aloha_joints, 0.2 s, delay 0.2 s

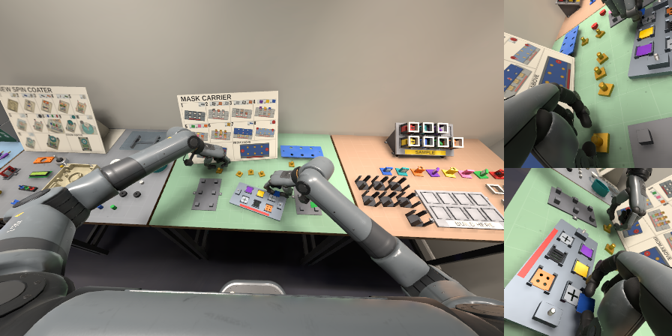R joints 10 37 -33 119 47 -67 -16, 470 -89 26, -1 -1 -100, 48 88 -1, 9, tips 17 28 108, 25 62 109, 6 45 63, -14 42 56. L joints 39 52 -49 92 83 -52 -35, 597 164 30, 1 1 -100, -39 92 0, 8, tips 17 -29 108, 25 -64 109, 6 -44 75, -13 -40 67. Torso joints 719. Base. Camera 126 2 618, 62 2 -78, 3 -100 0
[0.687, 0.916, -0.856, 1.609, 1.455, -0.912, -0.602, 0.09, 0.017, -0.029, 0.108, 0.025, -0.064, 0.109, 0.006, -0.044, 0.075, -0.013, -0.040, 0.067, 0.173, 0.648, -0.578, 2.081, 0.820, -1.174, -0.271, 0.09, 0.017, 0.028, 0.108, 0.025, 0.062, 0.109, 0.006, 0.045, 0.063, -0.014, 0.042, 0.056, 0.719, 0.000, 0.000, 0.000]

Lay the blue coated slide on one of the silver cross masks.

[0.687, 0.915, -0.857, 1.609, 1.453, -0.911, -0.600, 0.09, 0.017, -0.030, 0.107, 0.025, -0.064, 0.109, 0.006, -0.044, 0.075, -0.013, -0.040, 0.067, 0.149, 0.609, -0.624, 2.100, 0.706, -1.166, -0.179, 0.00, 0.017, 0.032, 0.106, 0.024, 0.056, 0.107, 0.006, 0.045, 0.063, -0.013, 0.042, 0.057, 0.719, 0.000, 0.000, 0.000]
